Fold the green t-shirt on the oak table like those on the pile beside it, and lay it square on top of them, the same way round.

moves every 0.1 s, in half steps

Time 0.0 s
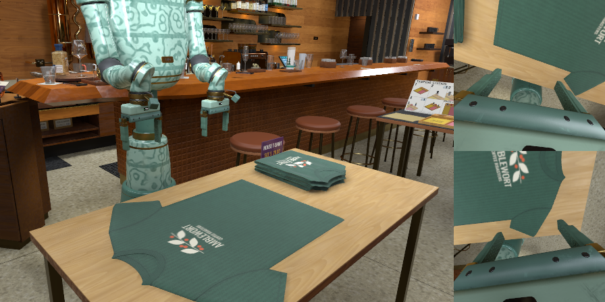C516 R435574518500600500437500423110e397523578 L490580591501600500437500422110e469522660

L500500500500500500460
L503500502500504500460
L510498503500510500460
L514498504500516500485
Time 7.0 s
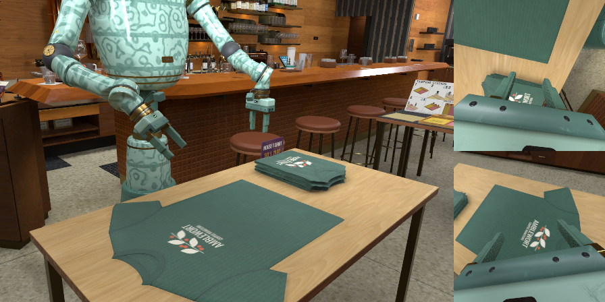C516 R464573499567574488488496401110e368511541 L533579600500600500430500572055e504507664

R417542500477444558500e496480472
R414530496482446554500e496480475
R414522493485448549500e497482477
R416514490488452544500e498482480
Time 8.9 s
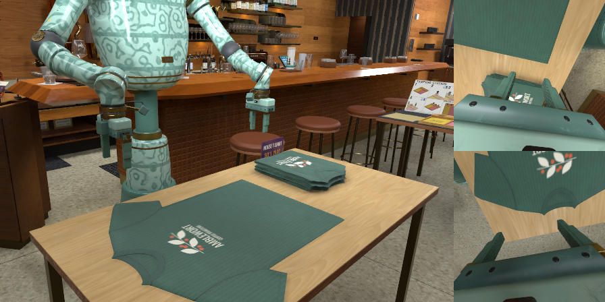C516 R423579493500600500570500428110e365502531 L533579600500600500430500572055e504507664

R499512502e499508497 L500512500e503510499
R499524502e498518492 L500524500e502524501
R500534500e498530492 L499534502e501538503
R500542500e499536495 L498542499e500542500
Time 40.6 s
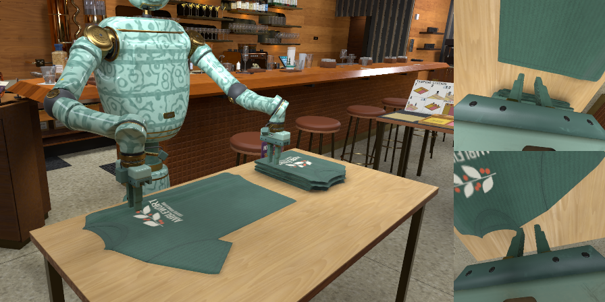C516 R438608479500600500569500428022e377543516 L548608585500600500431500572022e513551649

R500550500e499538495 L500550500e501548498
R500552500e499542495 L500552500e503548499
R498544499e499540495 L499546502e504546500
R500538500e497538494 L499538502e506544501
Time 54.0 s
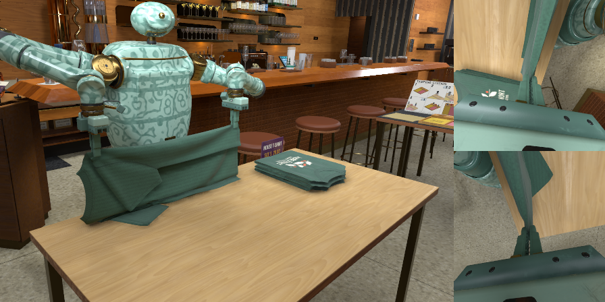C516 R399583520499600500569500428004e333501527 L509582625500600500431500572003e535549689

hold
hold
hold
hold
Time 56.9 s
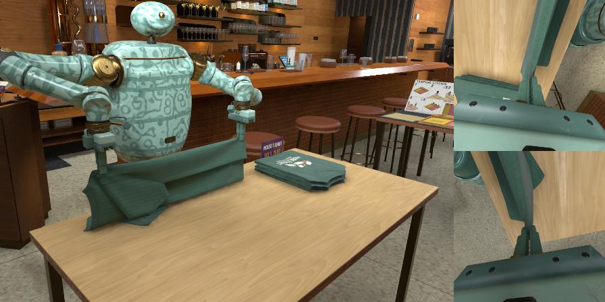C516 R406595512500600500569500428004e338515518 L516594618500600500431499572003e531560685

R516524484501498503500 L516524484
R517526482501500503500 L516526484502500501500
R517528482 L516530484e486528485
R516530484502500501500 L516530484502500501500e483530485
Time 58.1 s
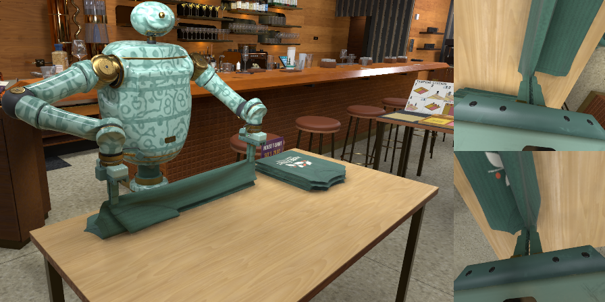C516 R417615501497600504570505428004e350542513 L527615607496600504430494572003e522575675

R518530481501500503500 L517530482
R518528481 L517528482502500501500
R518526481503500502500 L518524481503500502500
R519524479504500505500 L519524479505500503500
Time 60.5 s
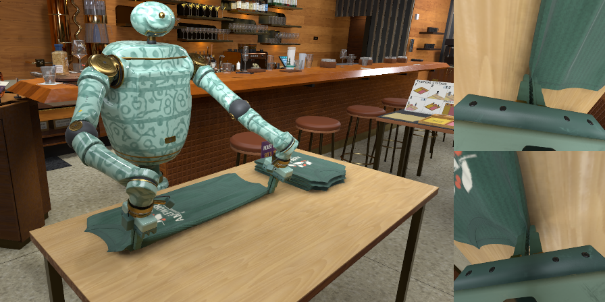C516 R437638480482597519567526431004e392565513 L547638586482597519433474569003e515565631

hold
hold
hold
hold
R501500498498500499525 L503500499498500499526
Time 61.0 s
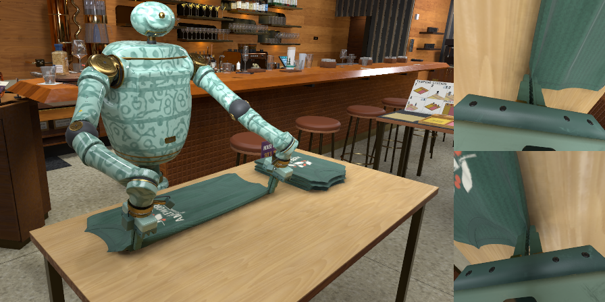C516 R437638480482597519567526431004e392565513 L547638586482597519433474569003e515565631

R503500495497500498500 L505500496497500498500
R506498494496500495500 L507498492496502495500
R509498493494500494500 L508498491494502494500
R508500491492500493500 L508500491494500494500
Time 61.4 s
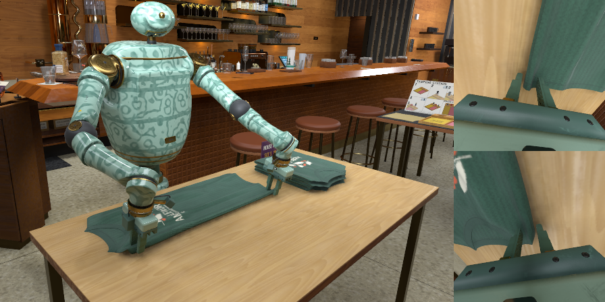C516 R438638479485598516568522430029e391565513 L549638585485598516432478571029e515565632

R508500491492500493500 L510500492494500494500
R507500492493500496500 L507498492494500494500
R505500496495500497500 L505498496495500497500
R503498499 L502500497
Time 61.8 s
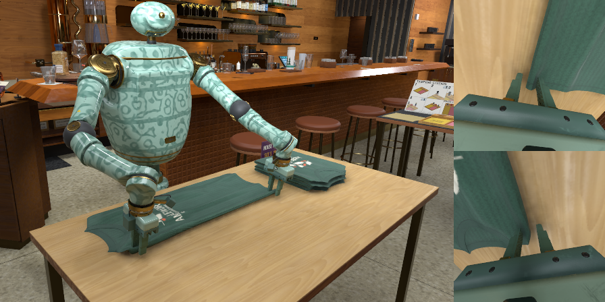C516 R440638477489599511569516429029e390565513 L550638583488599512432483571029e515566634

L501500498498500499500
hold
hold
hold
hold
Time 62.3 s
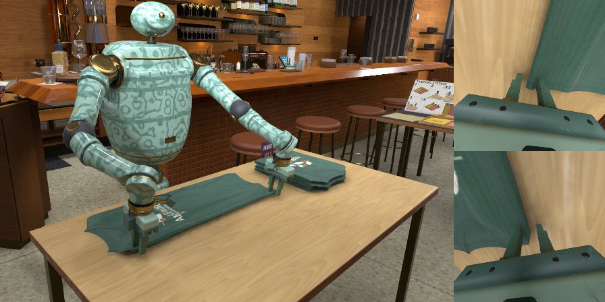C516 R440638477489599511569515429029e390565513 L550638583489599511432484571029e515566634

R500492500 L500492500
R500486500 L500484500498500499500
R499480502499500497500 L500480500498502499500
R501480503498502496500 L499480502498502499500
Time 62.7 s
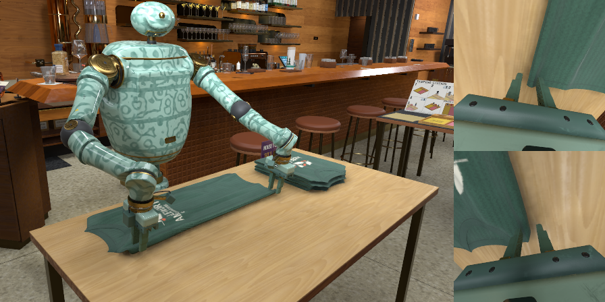C516 R440635477490599510569514429029e389564512 L550635583490599511432485572029e516567636

R499480502 L498478499
R501478503498502499500 L499478497497502498500
R501476503498502499500 L499478497498502496500
R500478504498502499500 L498478496
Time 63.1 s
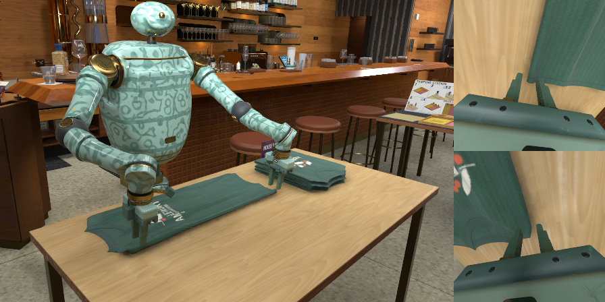C516 R440631477491599509568512427029e386563511 L550630582492599509433488573029e517568638

R501480505498502496500 L496478495498502499500
R500482507498504496500 L494480494497504498500
R500482512498514499500 L492484493497512498500
R500484519498522499500 L487486490496522500500
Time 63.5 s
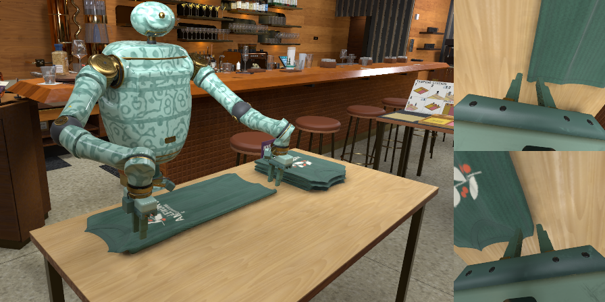C516 R441627479493599507563510423029e382561511 L549626581493600507438490577029e517569640

R499484530497526498500 L480486483496528500500
R496484542496528500500 L473486479496530500500
R494486554497530501500 L466484475496530500500
R493486563498532499500 L459486471496530500500
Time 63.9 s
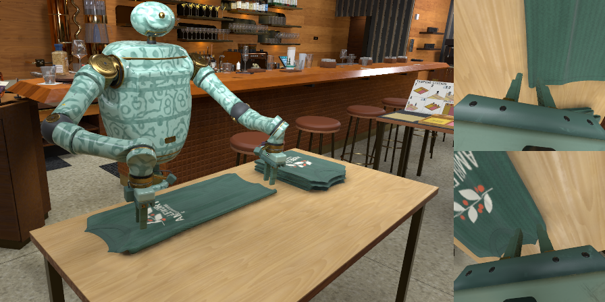C516 R440624489495600506545507411029e376560510 L543623576495600505456493589029e516570639

R492488572498532499500 L452488467497532498500
R493488579498532499500 L450488463497532498500
R493490582497532501500 L448490462496532500500
R496492581497532501500 L448492462496532500500
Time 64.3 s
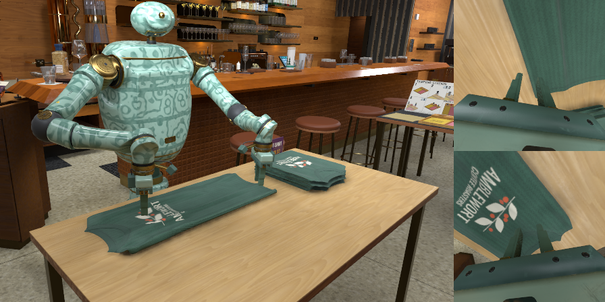C516 R439621505497600504522504403029e369558511 L532621568497600504478496598029e513571635

R500496579498534499500 L450496463497532501500
R501498577498534499500 L451496464497532501500
R503500574498532499500 L453496465497532501500
R506500573498532499500 L457498467497532501500
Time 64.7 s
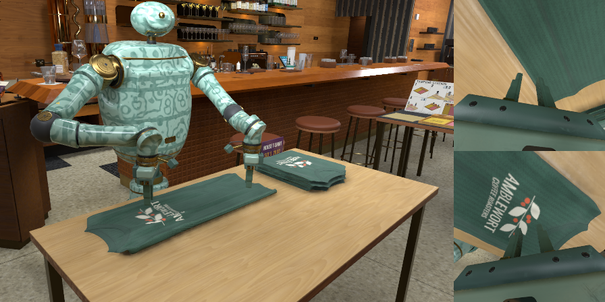C516 R439621521498600502498502400029e368558511 L522621560498600503502497600029e509570630

R508500572500532500500 L457498467498532499500
R510498573500532500500 L457498467498532499500
R510500573500532500500 L458500468497532501500
R513500573500532500500 L458500468497530501500
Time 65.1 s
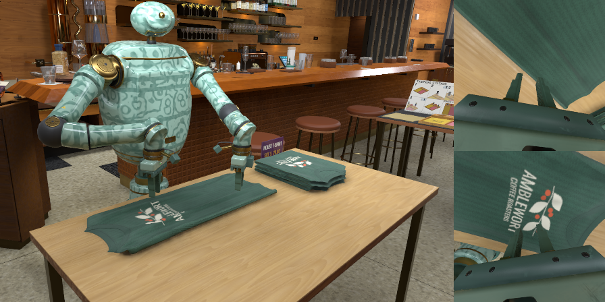C516 R441621537499600502475502403029e372562512 L513621553498600502526498597029e504569624

R514500571500530500500 L458498468498530499500
R515498569498528499500 L461498468498528499500
R513498568498528499500 L463498469498528499500
R514500566500528500500 L463498471498526499500
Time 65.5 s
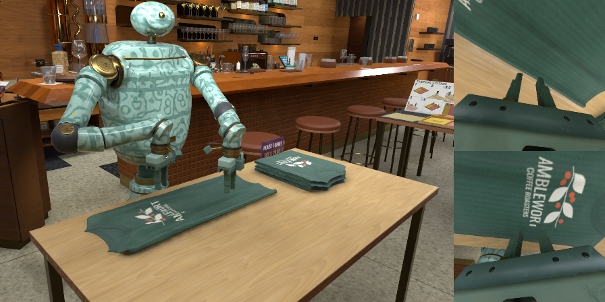C516 R444621551500600501455501411029e380567514 L504621546499600502546499589029e499566618

R515500565500526500500 L464500474497524501500
R514500562500524500500 L467500473497524501500
R515498558498522499500 L469498474498524499500
R516498556498522499500e543524521 L469498474498522499500
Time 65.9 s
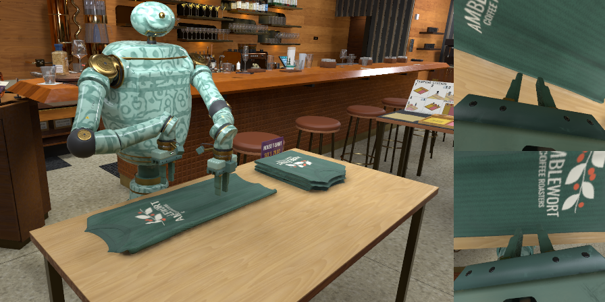C516 R447621564500600500440500420029e391572517 L497621541500600501561500580029e494563613

R513500552500520500500 L471498478498518499500
R513500549500518500500 L474498480500518500500
R513500545500516500500 L474498480500516500500
R512498539500514500500 L478500482498514499500
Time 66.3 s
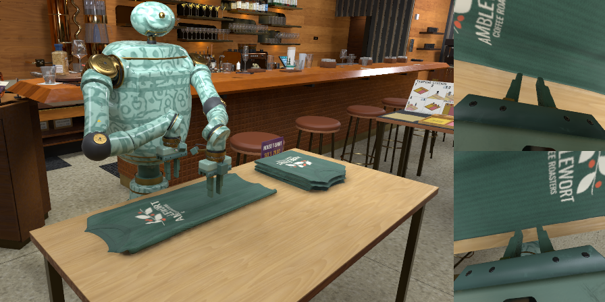C516 R450621574500600500430500428029e400575522 L492621536500600501570499571029e488559608

R507498523501508498500 L487500490
hold
R499500502
R499500502500500500500
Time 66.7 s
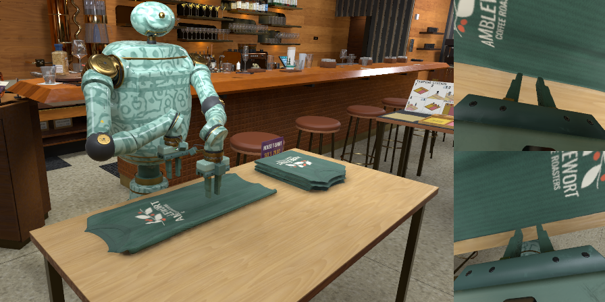C516 R451621576500600500429501430029e402576523 L491621535500600500572500570029e487558607

hold
R500498500
E502500
E515496
E540490
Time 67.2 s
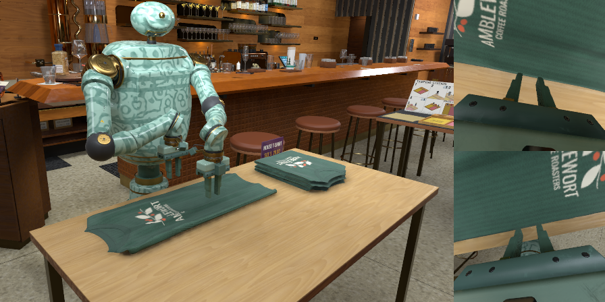C516 R451621576500600500429500430029e402576523 L491621535500600500572500570029e487558607

E573482
E605475
E631469
E648464
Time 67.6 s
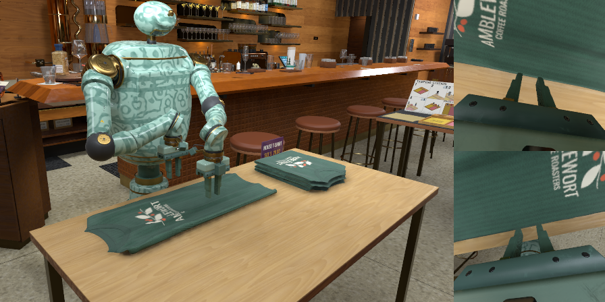C516 R451621576500600500429500430029e402576523 L491621535500600500572500570029e487558607

E654463
E650464
E635467
E610473
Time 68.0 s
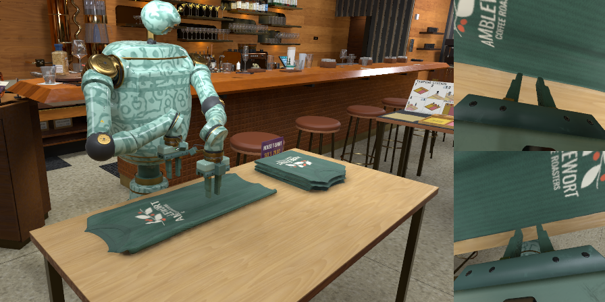C516 R451621576500600500429500430029e402576523 L491621535500600500572500570029e487558607

E577481
hold
hold
hold
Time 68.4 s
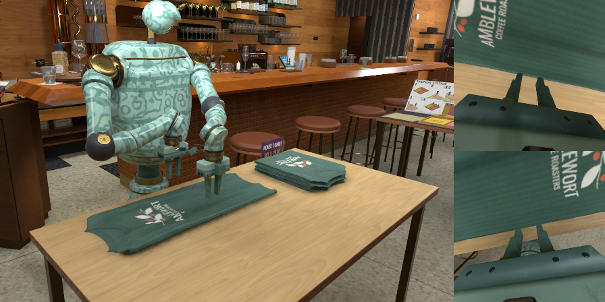C516 R451621576500600500429500430029e402576523 L491621535500600500572500570029e487558607

hold
hold
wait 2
E496501
E476505
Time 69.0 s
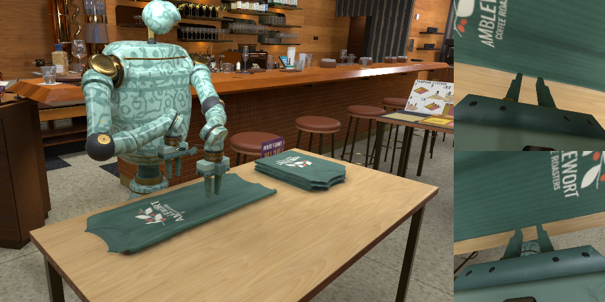C516 R451621576500600500429500430029e402576523 L491621535500600500572500570029e487558607

E445512
E410519
E381525
E365528
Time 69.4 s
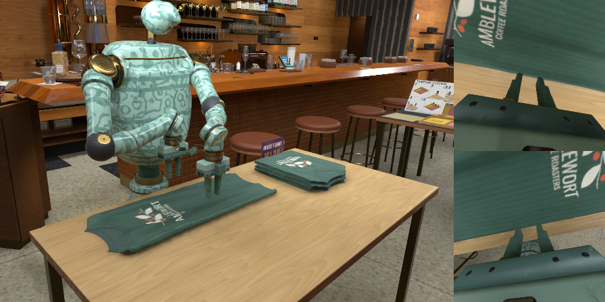C516 R451621576500600500429500430029e402576523 L491621535500600500572500570029e487558607

E364528
E378526
E406520
E442512
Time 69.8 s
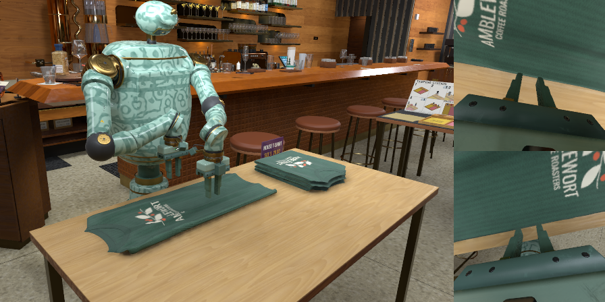C516 R451621576500600500429500430029e402576523 L491621535500600500572500570029e487558607

hold
hold
hold
hold
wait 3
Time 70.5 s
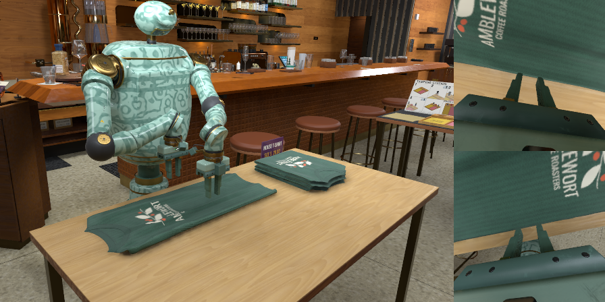C516 R451621576500600500429500430029e402576523 L491621535500600500572500570029e487558607

R503500503 L504498505 B500500498
R507500505500498500500 L510498510500498500500 B500500493
R509500508500494500500 L517500515501496502500 B500500488
R512500508500494500500 L521500516501494502500 B500500485
